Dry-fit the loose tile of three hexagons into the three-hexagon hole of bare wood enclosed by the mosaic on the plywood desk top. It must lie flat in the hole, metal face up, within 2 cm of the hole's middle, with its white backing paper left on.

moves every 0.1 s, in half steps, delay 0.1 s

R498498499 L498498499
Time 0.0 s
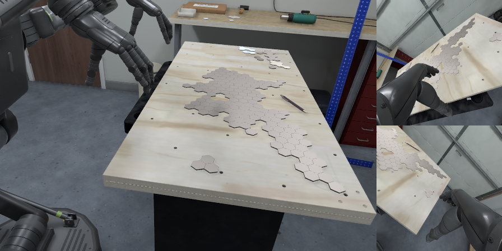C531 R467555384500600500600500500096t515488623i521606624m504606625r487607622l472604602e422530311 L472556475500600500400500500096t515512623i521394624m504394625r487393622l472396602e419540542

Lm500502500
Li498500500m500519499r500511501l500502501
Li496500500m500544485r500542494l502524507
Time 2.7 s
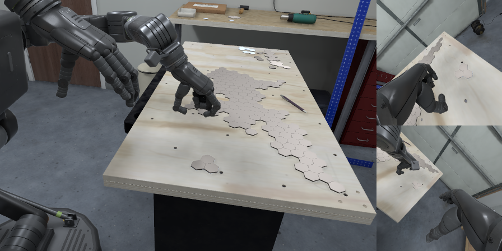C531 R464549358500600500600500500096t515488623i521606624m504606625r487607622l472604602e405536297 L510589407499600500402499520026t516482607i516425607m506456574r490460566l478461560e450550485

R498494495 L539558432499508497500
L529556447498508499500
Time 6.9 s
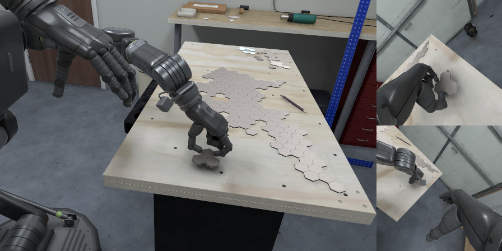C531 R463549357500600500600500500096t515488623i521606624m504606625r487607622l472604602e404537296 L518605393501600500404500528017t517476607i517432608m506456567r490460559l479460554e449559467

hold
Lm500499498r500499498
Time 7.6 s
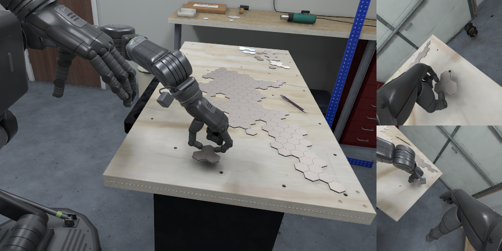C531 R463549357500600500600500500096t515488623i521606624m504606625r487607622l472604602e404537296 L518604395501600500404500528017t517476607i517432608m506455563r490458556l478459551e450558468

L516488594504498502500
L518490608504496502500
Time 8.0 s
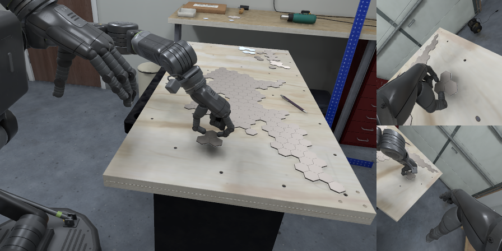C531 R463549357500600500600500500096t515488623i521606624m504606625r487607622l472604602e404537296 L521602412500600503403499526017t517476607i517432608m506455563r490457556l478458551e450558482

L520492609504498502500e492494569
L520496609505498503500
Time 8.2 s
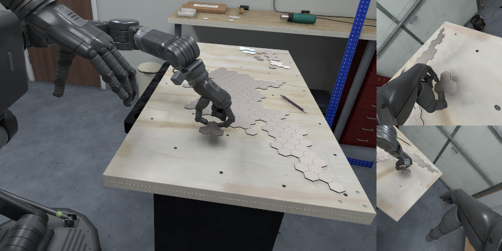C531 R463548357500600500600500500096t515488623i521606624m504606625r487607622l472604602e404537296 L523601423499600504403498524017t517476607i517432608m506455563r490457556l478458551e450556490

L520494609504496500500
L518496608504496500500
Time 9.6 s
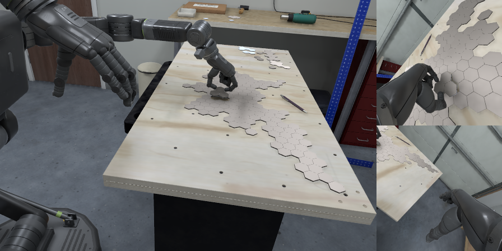C531 R463549357500600500600500500096t515488623i521606624m504606625r487607622l472604602e404537296 L535605490496599514402494516017t515476607i517432608m506455563r490457556l478458551e440559518

L499504502
hold
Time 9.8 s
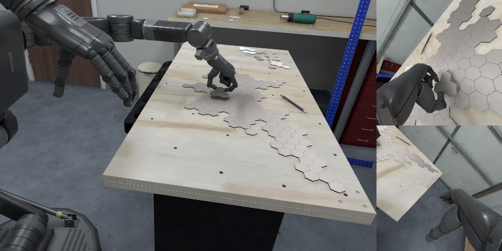C531 R463549357500600500600500500096t515488623i521606624m504606625r487607622l472604602e404537296 L535606491496599514402493516017t515476607i517432608m506455563r490457556l478458551e440559518

hold
hold
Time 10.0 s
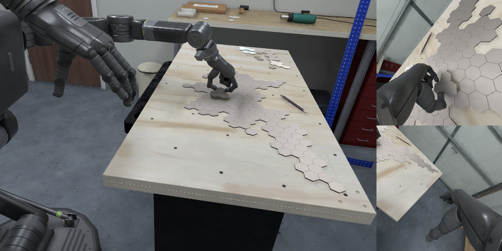C531 R463549357500600500600500500096t515488623i521606624m504606625r487607622l472604602e404537296 L535606491496599514402494516017t515476607i517432608m506455563r490457556l478458551e440559518

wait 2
L496498498
hold
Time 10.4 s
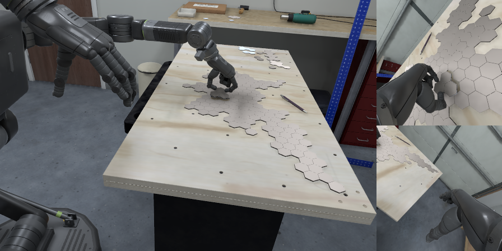C531 R463549357500600500600500500096t515488623i521606624m504606625r487607622l472604602e404537296 L535606491496599514402494516017t515476607i517432608m506455563r490457556l478458551e440559518

hold
hold
L499502497499494497500
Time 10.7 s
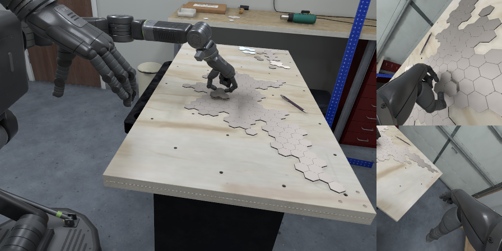C531 R463549357500600500600500500096t515488623i521606624m504606625r487607622l472604602e404537296 L535606491496599514402494516017t515476607i517432608m506455563r490457556l478458551e440559518

L498508495498488495500t501491496
L497510496
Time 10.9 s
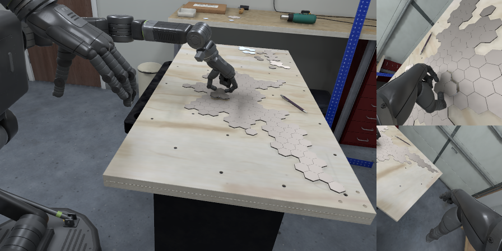C531 R463549357500600500600500500096t515488623i521606624m504606625r487607622l472604602e404537296 L535607490497599514401495514017t515476607i517432608m506455563r490457556l478458551e440559518

L497508501499496497500
L500504500
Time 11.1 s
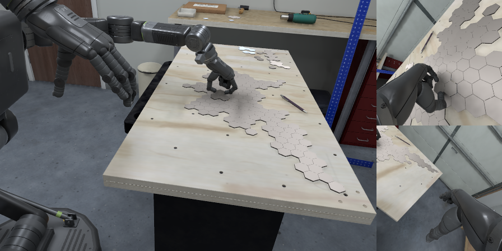C531 R463549357500600500600500500096t515488623i521606624m504606625r487607622l472604602e404537296 L535608490497599513401496511017t516476607i517432608m506455563r490457556l478458551e440560519

L500502496
L501498494
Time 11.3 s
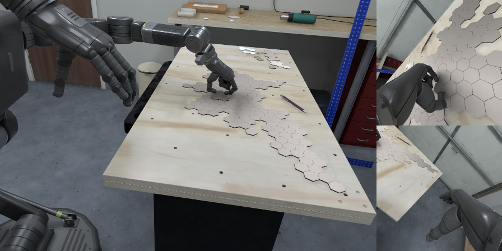C531 R463549357500600500600500500096t515488623i521606624m504606625r487607622l472604602e404537296 L535609490498599513401496511017t516476607i517432608m506455563r490457556l478458551e440560519

L501498494
R497498501 L499500493
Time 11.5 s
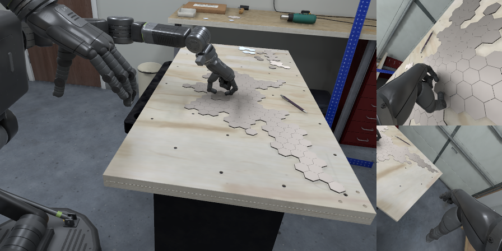C531 R463549357500600500600500500096t515488623i521606624m504606625r487607622l472604602e404537296 L535609490498599513401496510017t515476607i517432608m506455563r490457556l478458551e440561518

L498500495500500496500
L498500495
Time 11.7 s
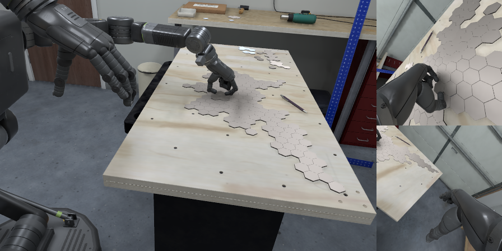C531 R463548357500600500600500500096t515488623i521606624m504606625r487607622l472604602e404537296 L535609490498599513401497510017t515476607i517432608m506455563r490457556l478458551e440561518

hold
L497498496
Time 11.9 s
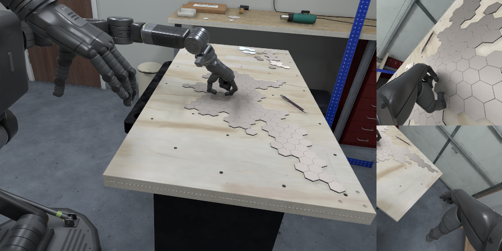C531 R463548357500600500600500500096t515488623i521606624m504606625r487607622l472604602e404537296 L536609490500599513401498510017t515476607i517432608m506455563r490457556l478458551e440561519

hold
hold
L498496495
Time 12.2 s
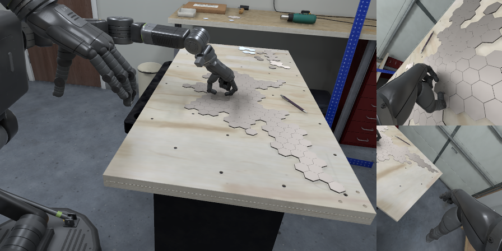C531 R463549357500600500600500500096t515488623i521606624m504606625r487607622l472604602e404537296 L535609490500599513401498510017t515476607i517432608m506455563r490457556l478458551e440561519

hold
Lt501495498i501506498
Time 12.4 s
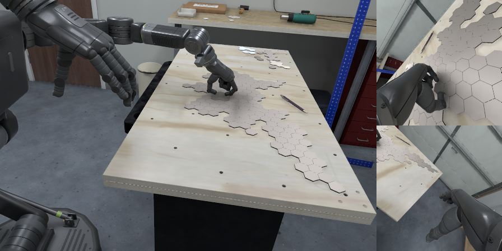C531 R463549357500600500600500500096t515488623i521606624m504606625r487607622l472604602e404537296 L535609490500599513401498510017t515476607i517432608m506455563r490457556l478458551e440561519

Lt501500500i500501500
Lt500501500i500499500
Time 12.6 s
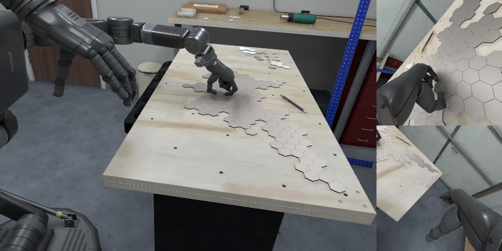C531 R463549357500600500600500500096t515488623i521606624m504606625r487607622l472604602e404537296 L535609490500599513401498510017t515476607i517432608m506455563r490457556l478458551e440561519

Lt500502500i500498500
L498498499t499503500i499497500
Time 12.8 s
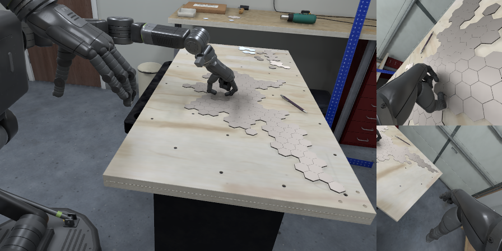C531 R463549357500600500600500500096t515488623i521606624m504606625r487607622l472604602e404537296 L536609489500599513401498510018t515476607i517432608m506455563r490457556l478458551e440561519

Lt500504500i500496500
L497498501i500496500m500501502r500501501l500501501
